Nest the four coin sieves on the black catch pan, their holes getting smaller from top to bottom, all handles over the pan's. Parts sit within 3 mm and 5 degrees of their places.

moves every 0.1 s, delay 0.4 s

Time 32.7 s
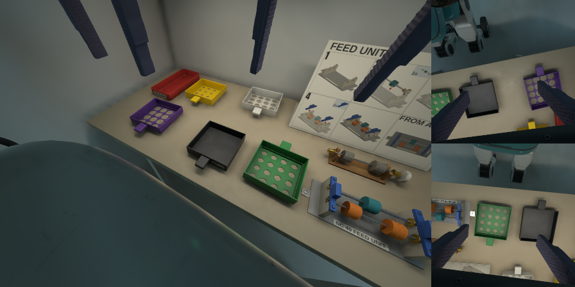C550 R532528301500600500416500554128e571478239 L458530321500600500416500554128e397483283

hold
B500500495
B500500483
B500500468
L501500500 B500500454
R501500500 L501500500 B500500443
R501500499 L501500500 B500500435
R501500499 L501500500 B500500432
B500500434
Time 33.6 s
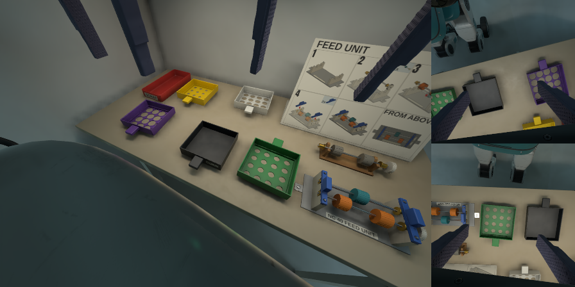C550 R532528301500600500416500554128e571478239 L458530321500600500416500554128e397483283

B500500440
B500500450
B500500463
B500500478
R499500501 L499500500
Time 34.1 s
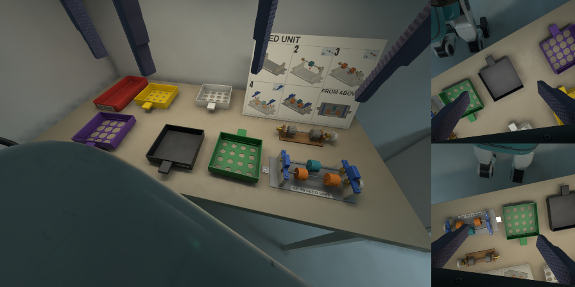C550 R532528300500600500416500554128e572478239 L458530321500600500416500554128e397483283

L498500500
hold
hold
R500500500
hold
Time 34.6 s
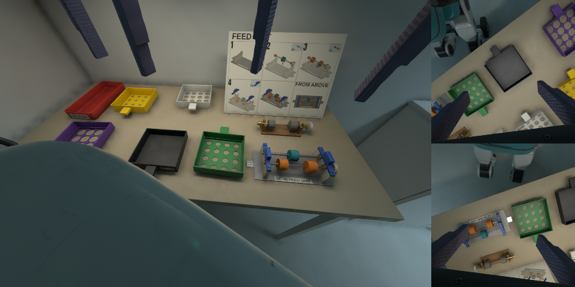C550 R532528301500600500416500554128e571478239 L458530321500600500416500554128e397483283

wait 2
R507501499 L497506507500499500460
R515502498 L493512515500497500460
R523503497 L489519522500495500460
R528504496 L486523528500494500500
R530504495 L485527532500494500460
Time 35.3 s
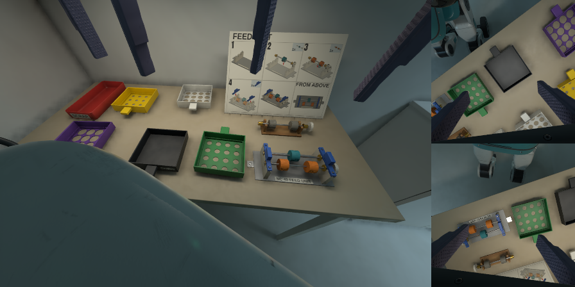C550 R532528301500600500416500554128e572478239 L458530322500600500416500554128e397484284

R528503496e517502489 L484529535501493500460
R522502497e511501491 L483529535501493500460
R514501497 L482529535501493501462
R507501498 L483529536501493501500e502508513
L483529536501493500500e503507514
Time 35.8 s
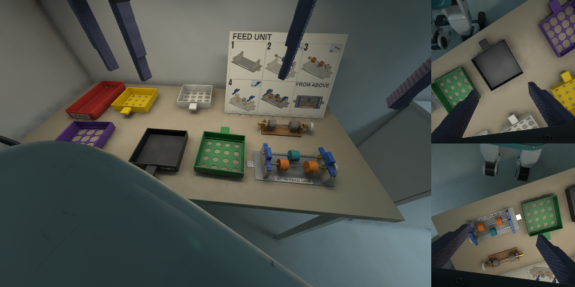C550 R546530298500600500416500554128e583480234 L451543336501600499411501545077e393491291

L483529535501493500500
L483529535501493500500
L483528536501493500500
L483528536501493500500
L483529535501493500500
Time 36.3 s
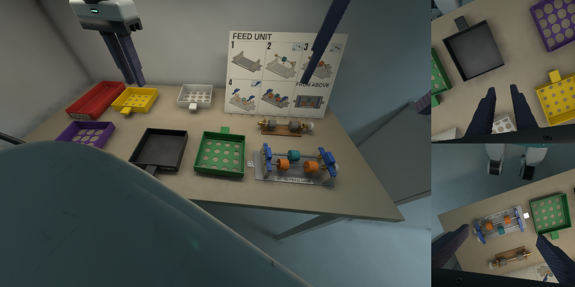C550 R551531297500600500416500554128e585480232 L441559356500600500405500532028e394497299

L484529535501493500500
L486526532501494500500
L488522528501495500500
L491516522501496500500
L494511515501497500500
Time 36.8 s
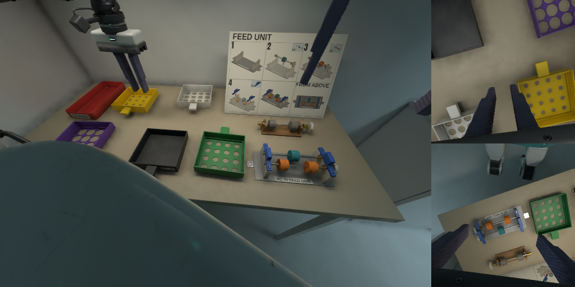C550 R551531297500600500416500554128e585480232 L431576376500600499402500519028e399503310

L497505508
L500501503
hold
hold
L500510500
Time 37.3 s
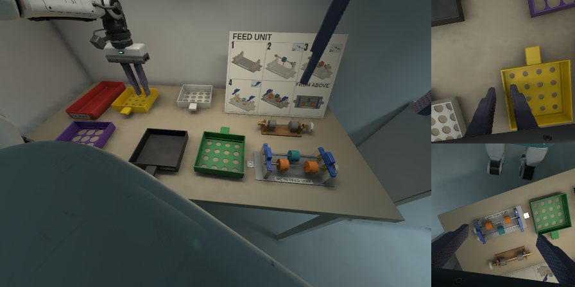C550 R551531297500600500416500554128e585480232 L425586388500600500401500511028e405507317

L500521500
R500500501 L500524500
L500522500
L500517500
L500512500500499500472
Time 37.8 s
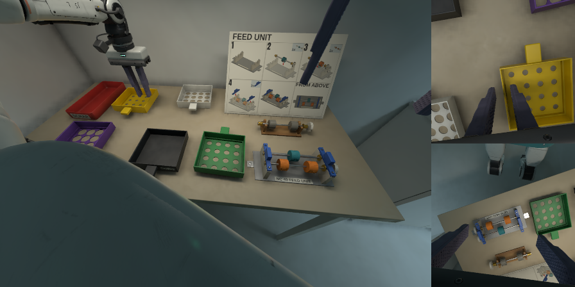C550 R551531297500600500416500554128e585480232 L426590388500600500401500511028e405508317

L500508500
L500505500500500500500
hold
hold
hold
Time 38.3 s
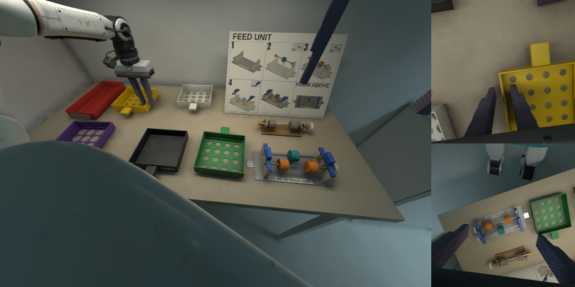C550 R551531298500600500416500554128e585480232 L426599388500600500401500510016e405511319

hold
L500490499
L502480497
L508474486
L513474473
L518481463
L521490456
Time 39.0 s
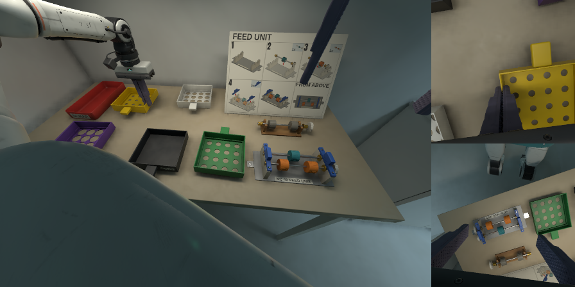C550 R551531298500600500416500554128e585480232 L426597388501600500401501510002e404510318

L523496453e484493478
L523498452e488492480
L523498452e491492482
L523499452e494491484
L523500452e496490486
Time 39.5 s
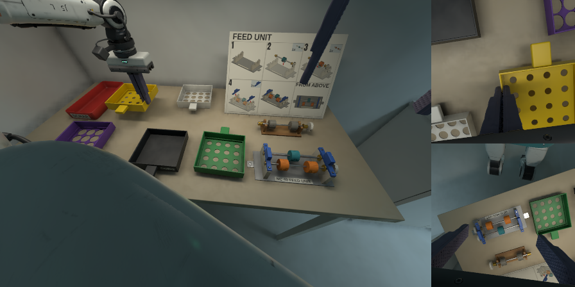C550 R551531298500600500416500554128e585480232 L435587370500600501401500510002e394505306

L523499453e498489488
L523499453e501489490
L523500453e503489492
L522499457
L519499462
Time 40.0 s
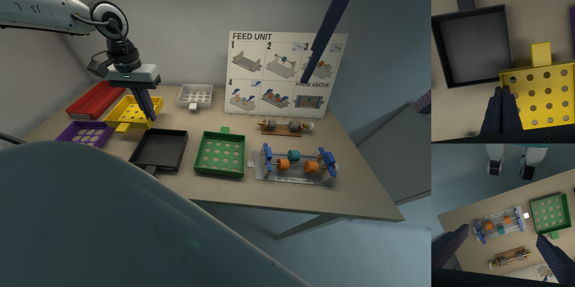C550 R551531298500600500416500554128e585480232 L448586343500600501401500510002e391500297

L514500471
L510500480
L506500490
hold
hold
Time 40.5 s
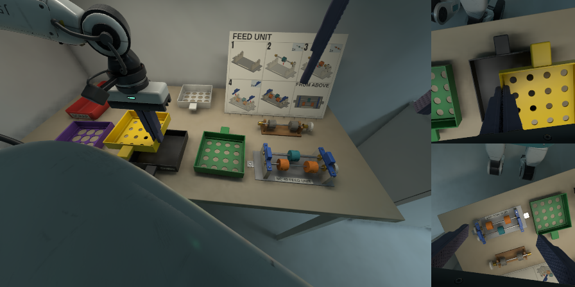C550 R551531298500600500416500554128e585480232 L459586320500600501401500510002e393494294

hold
L507500499
L514500499
L520502499500499501500
L523504499
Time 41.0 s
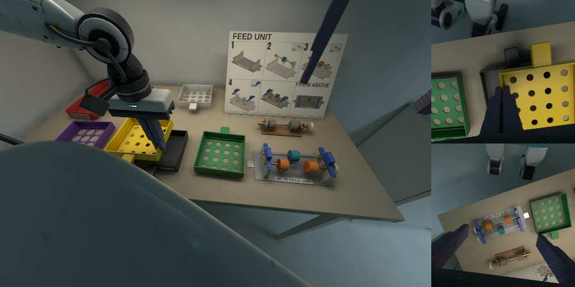C550 R551531298500600500416500554128e585480232 L461586316500600500401500510002e393494294

L518504498
L511504499
L506504500
L502504500
L500505500
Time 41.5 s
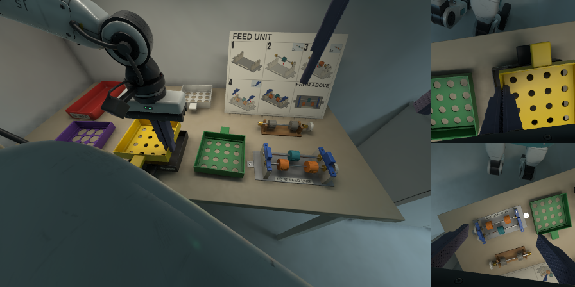C550 R551531298500600500416500554128e585480232 L470587316499600500400499510002e405488301

L499507500
L499507500
L500505500500500500526
hold
L500501500
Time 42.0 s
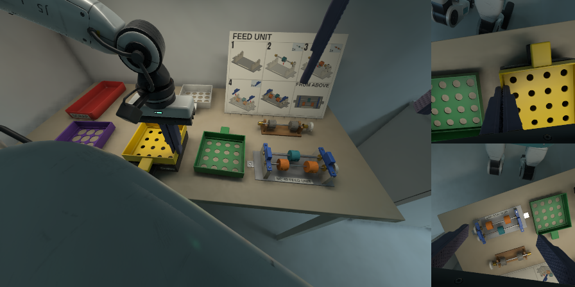C550 R551531298500600500416500554128e585480232 L472590315500600500400500510002e407488303

hold
hold
hold
hold
hold
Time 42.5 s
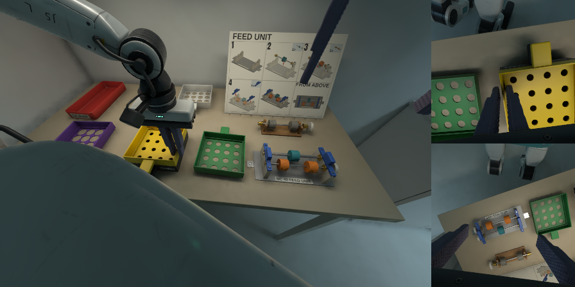C550 R551531298500600500416500554128e585480232 L472592316500600500400500509029e408488304

L500490500e498496493
L502481500
L510479505500501500500
L519482511500503500500
L526492515500503500500e522499518
L528503516500503500500e524508527
L524508513500503500500e519512525
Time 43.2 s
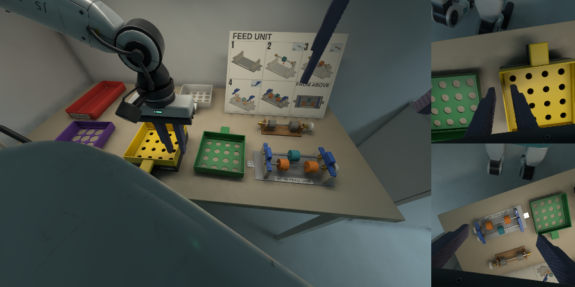C550 R551531298500600500416500554128e585480232 L474585316500600500401500510028e408486302

L517506509e512512518
L508503505
L502501502
hold
hold
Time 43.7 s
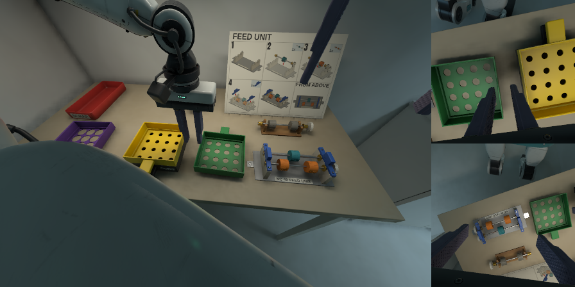C550 R551531298500600500416500554128e585480232 L486585323499600500401499515028e419489313

L500510500
L500521500
L500524500e504512512
L500522500e500516513
L500517500e501512509
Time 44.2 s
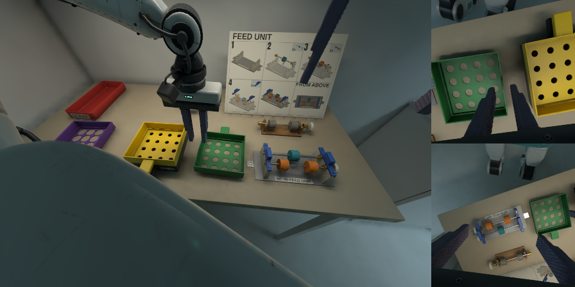C550 R551531298500600500416500554128e585480232 L488586324500600500401500515028e420490314

L500512500500500500472e502505505
L500508500
L500505500
hold
hold
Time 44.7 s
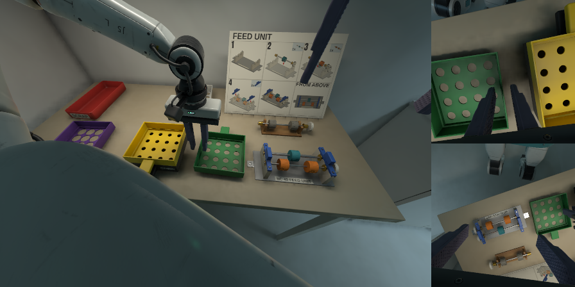C550 R551531298500600500416500554128e585480232 L488597324500600500401500515028e422495319

hold
hold
hold
hold
L500490500
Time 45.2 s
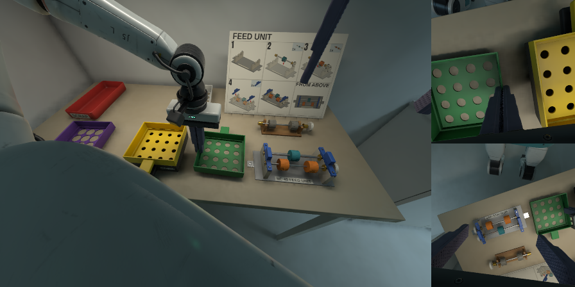C550 R551531298500600500416500554128e585480232 L488599324500600500401500515002e422496320

L499478499500499500500
L497467497500496499500
L493462494500490499500
L487464489500480500500
L482470484500471501500
L480481480500465501500
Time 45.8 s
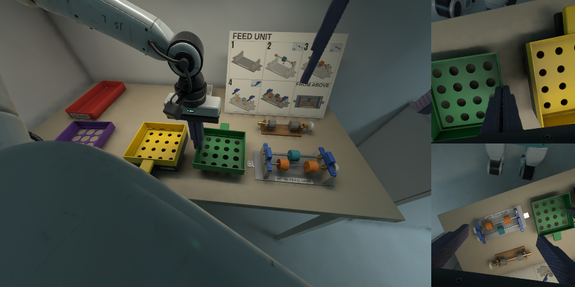C550 R551531298500600500416500554128e585480232 L487591323500600500401500512002e418493316

L481492478499462500500
L484498480499460500500
L487500482500460500500
L491500484500460500500
L494500487500460500500
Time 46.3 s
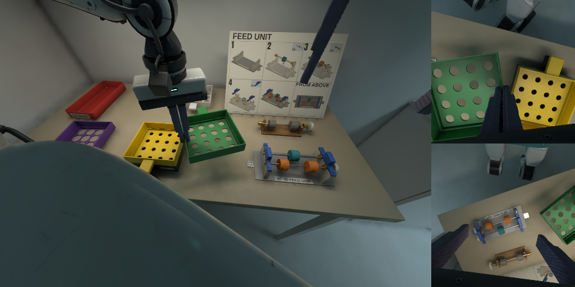C550 R551531298500600500416500554128e585480232 L478577314500600500410500457002e406489304

L495501491500459500500e500490487
L497501495500460500500e498496493
L498500499500460499500e498499495
L499500503500460499500e498499496
L498500506500460500500e498503502
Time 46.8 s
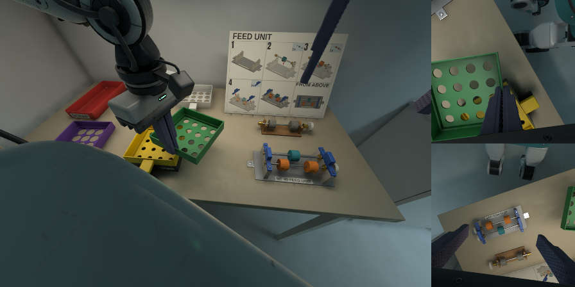C550 R551531298500600500416500554128e585480232 L472578306499600500474500403002e403484295

L497500510501460500500e499502500
L496501514501460500500e500499498
L494500517501460500500e498501499
L491500521501460500500e499499496
L488500523500460500500e498502497
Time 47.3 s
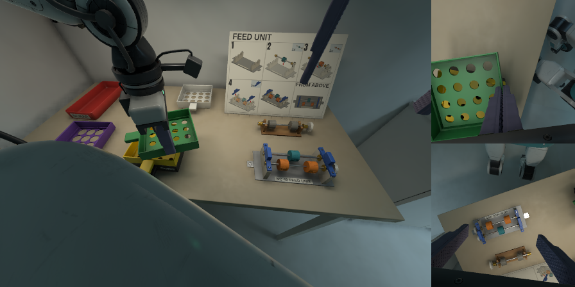C550 R551531298500600500416500554128e585480232 L471578308500600499542499409002e402485294

L486500522500463501500e494505499
L486500520501469501500
L488500517501476501500
L491500512501484501500
L495500506501492500500
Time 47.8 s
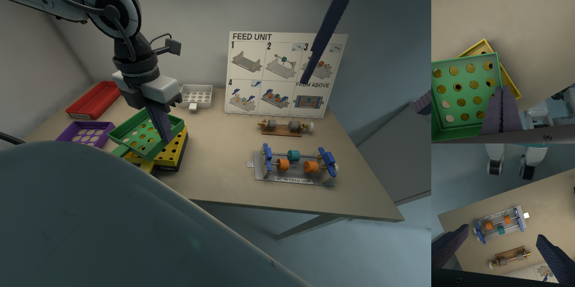C550 R551531298500600500416500554128e585480232 L466578320501600499593499464002e400486293

hold
L500499500500500501500
hold
hold
L507500499
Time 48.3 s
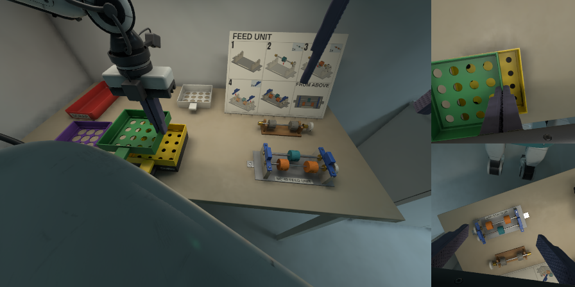C550 R551531298500600500416500554128e585480232 L462578325501600501600499490002e399485291

L514501498e508501512
L520503499e510503519
L522504499e516499518
L518504499e515498513
L512503498e508502510
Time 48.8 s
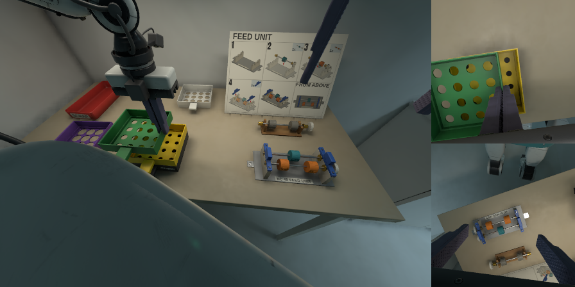C550 R551531298500600500416500554128e585480232 L465579325500600501600500490002e402485294

L506504499e501505508
L501504500e498506506
L499506500e499505505
L500507500
L500506500
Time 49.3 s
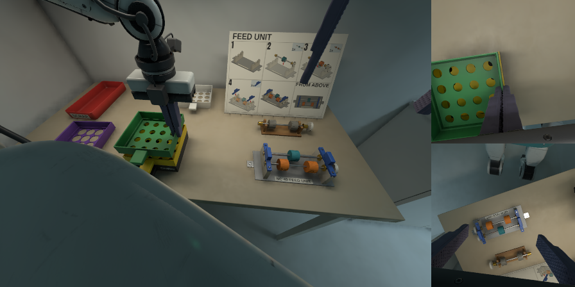C550 R551531298500600500416500554128e585480232 L473581324500600501600500490002e407485301

L499504500500499501526
L499503500
L500501500500500500500
hold
hold
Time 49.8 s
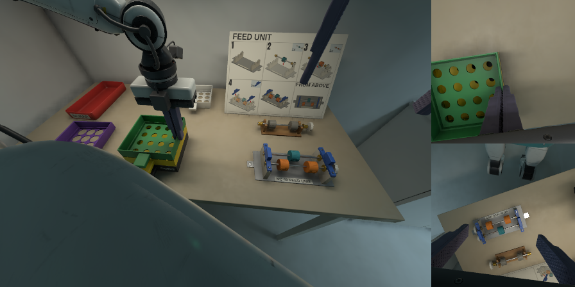C550 R551531298500600500416500554128e585480232 L473584324500600500600500491002e408487303

hold
hold
hold
L500490500
L500481502
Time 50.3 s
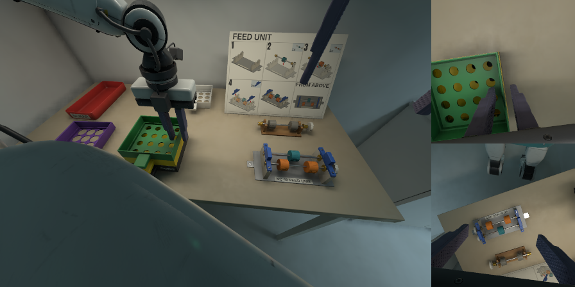C550 R551531298500600500416500554128e585480232 L473585324500600500600500491028e408487303

L498477512
L495480525
L492490538499499500500
L490500546
L490506549
L491508550501499500500
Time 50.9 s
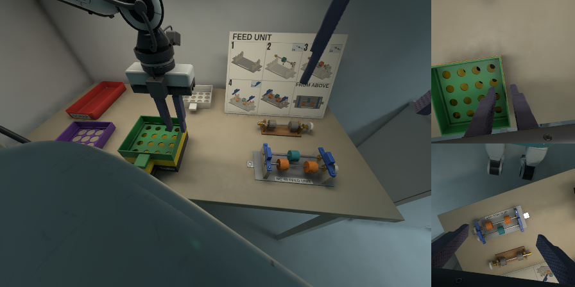C550 R551531298500600500416500554128e585480232 L472576330500600501600500491028e406487301

L490509550
L490510549
L491510549501499501500
L491509550
L491509550501499500500
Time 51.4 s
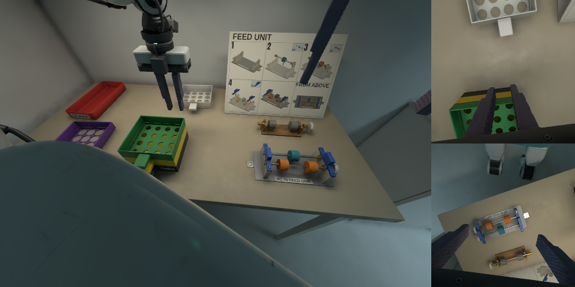C550 R551531298500600500416500554128e585480232 L467578357500600499600500493028e411492310

L491509549
L492508545
L493507539
L495506530501499500500
L497504521
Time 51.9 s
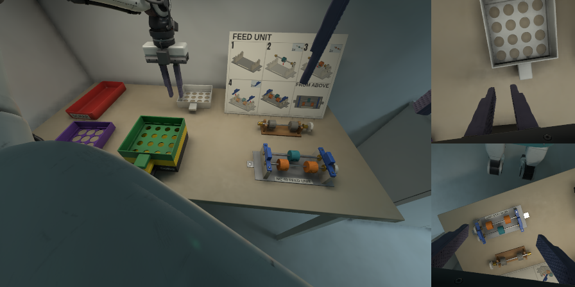C550 R551531298500600500416500554128e585480232 L461583384500600499600500494028e423499322

L499502511
hold
hold
L500500500501500500500
hold
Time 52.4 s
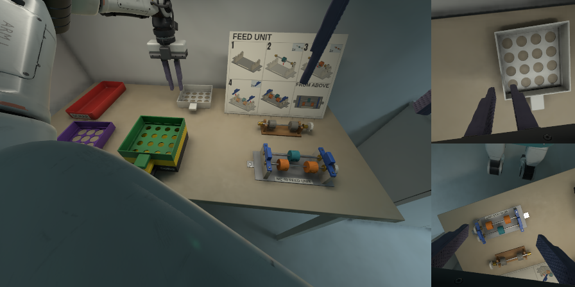C550 R551531298500600500416500554128e585480232 L458586398500600499600500495028e432507329

hold
L500510501
L500521500
L500524500
L500522500
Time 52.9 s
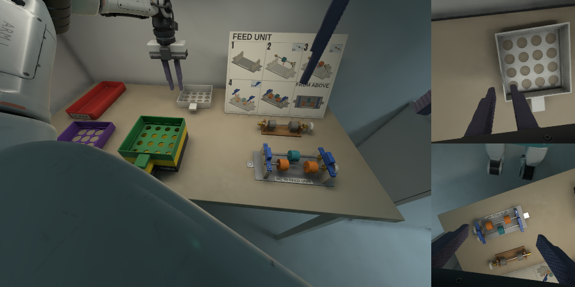C550 R551531298500600500416500554128e585480232 L458586398500600500600500495028e432507329

L500517500
L500513500500500500472
L500508500
L500504500
hold
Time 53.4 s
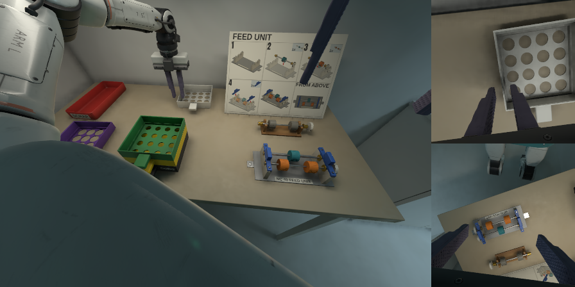C550 R551531298500600500416500554128e585480232 L458598398500600500600500495028e432511331

hold
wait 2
L500491500
L499480498
L498468492
L496463484e481481486
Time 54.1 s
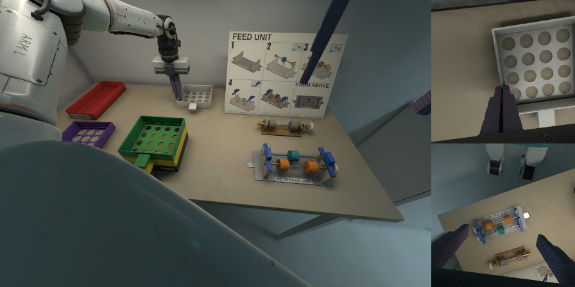C550 R551531298500600500416500554128e585480232 L458599398500600500600500495002e432512331

L492465472
L489471462499501500500
L488477456
L487483453
L486487452499501500500
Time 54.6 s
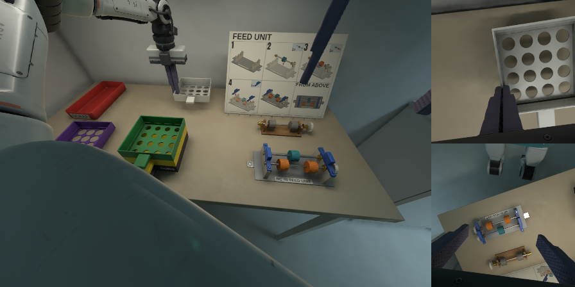C550 R551531298500600500416500554128e585480232 L457585393500600500600500495002e423502324

L486488451
L486489451
L486489451
L486489451499501500500
L486490451
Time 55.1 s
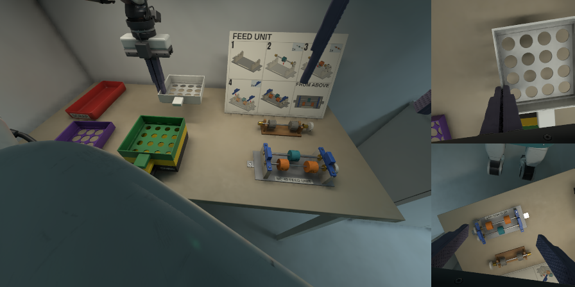C550 R551531298500600500416500554128e585480232 L450574368500600501600500493002e402497307

L486493450
L486496451498501500500
L487501455
L488504460
L491505469
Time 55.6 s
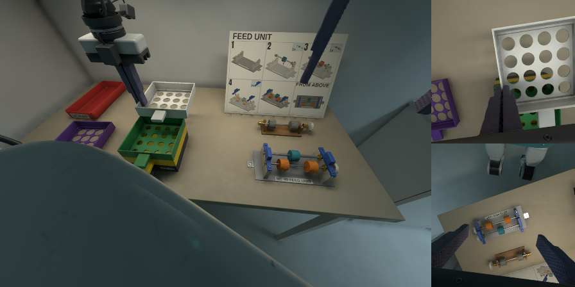C550 R551531298500600500416500554128e585480232 L442569341500600501600500492002e385503289

L494505480
L497504490
hold
hold
L500499500
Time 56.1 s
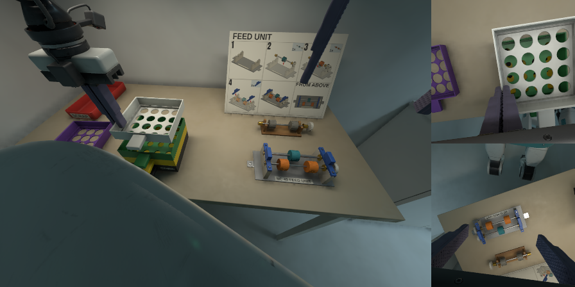C550 R551531298500600500416500554128e585480232 L436570321500600500600500491002e379503271

L500500500
L500505500
L500511501
L500512501500501499500
L500509500
L500506500
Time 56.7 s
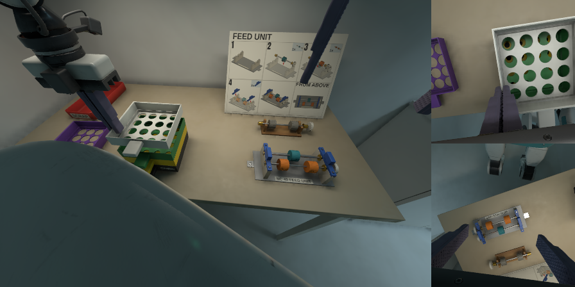C550 R551531298500600500416500554128e585480232 L436571319500600499600500491002e379503270

L500504500500500500526
L500502500
hold
hold
hold
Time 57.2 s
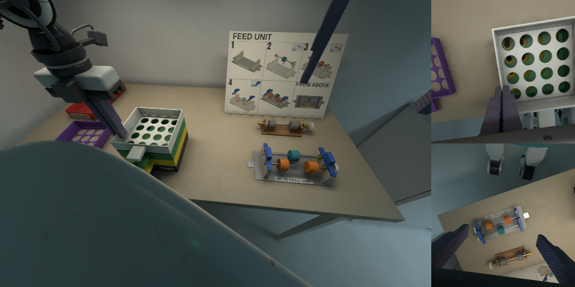C550 R551531298500600500416500554128e585480232 L436576319500600499600500490002e378504271

hold
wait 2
L500492500
L500482500
L495475502500499500500
L487474506
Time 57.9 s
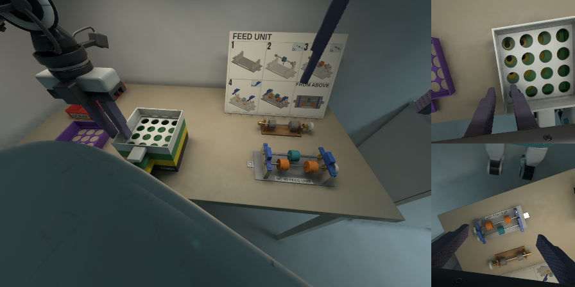C550 R551531298500600500416500554128e585480232 L436577319500600499600500490028e378504271

L475488512500499500500
R500500500 L466506516500498500500
L464518518
L465523517500498501500
L466524516
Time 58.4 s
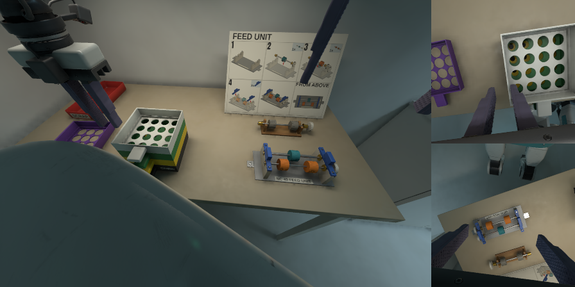C550 R551531298500600500416500554128e585480232 L429566322500600500600500491028e378503267

L466524517501498501500
L469523515
L473520513501499501500
L480515510
L486510507500499501500
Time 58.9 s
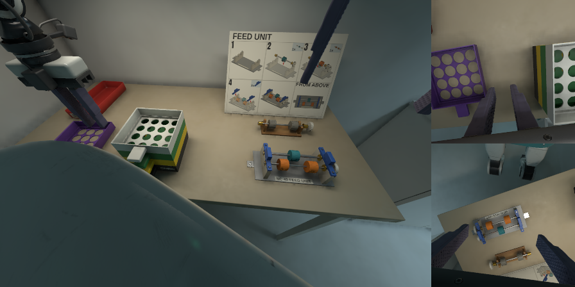C550 R551531298500600500416500554128e585480232 L410578331501600499600499495028e377506265

L493505504
hold
L500500500501500500500
hold
hold
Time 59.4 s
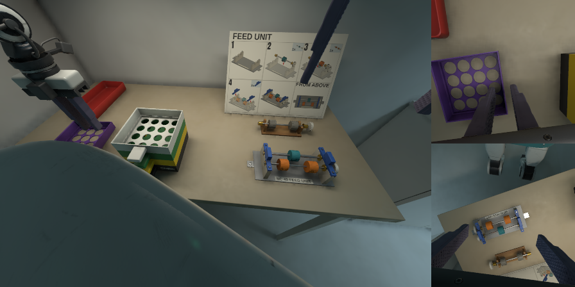C550 R552531298500600500416500554128e585480232 L400586336500600499600500497028e376508266

L500510500
L500521500
L501524500
L501522500
L500517500
